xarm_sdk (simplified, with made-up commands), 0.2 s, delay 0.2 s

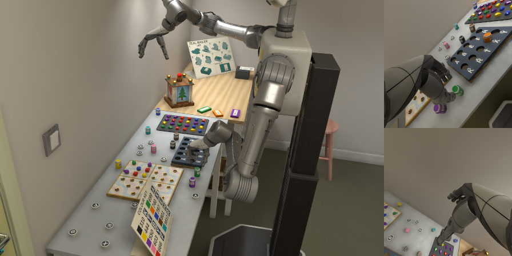R 615 -159 496, 0 0 -100, 100 0 0, 104, tips 9 -10 133, 25 112 135, 7 113 135, -11 113 131. L 349 44 80, 0 -1 -100, -94 35 0, 38, tips 14 -24 134, 25 -77 135, 7 -78 135, -11 -44 71. Base. Camera 159 1407 990, 14 -87 -47, -98 -19 4
right.set_servo_cartesian([615.1, -159.1, 496.1, -179.9, 0.0, 90.0])
right.set_gripper_position(850)
right.move_thumb(8.8, -10.0, 133.1)
right.move_index(24.9, 112.2, 134.9)
right.move_middle(6.5, 112.7, 135.3)
right.move_ring(-11.4, 113.1, 131.3)
left.set_servo_cartesian([349.5, 43.9, 80.4, 180.0, -0.6, -110.2])
left.set_gripper_position(309)
left.move_thumb(14.1, -23.5, 134.2)
left.move_index(25.2, -77.2, 135.1)
left.move_middle(6.9, -77.6, 135.4)
left.move_ring(-11.0, -43.6, 71.3)
base.move(0.0, 0.0, 0.0)

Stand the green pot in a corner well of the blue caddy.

right.set_servo_cartesian([615.2, -159.4, 496.0, -179.9, 0.0, 90.0])
left.set_servo_cartesian([349.2, 45.4, 78.7, 179.9, -0.5, -110.2])
left.set_gripper_position(310)
left.move_thumb(14.2, -22.9, 134.2)
left.move_ring(-11.0, -43.6, 71.4)
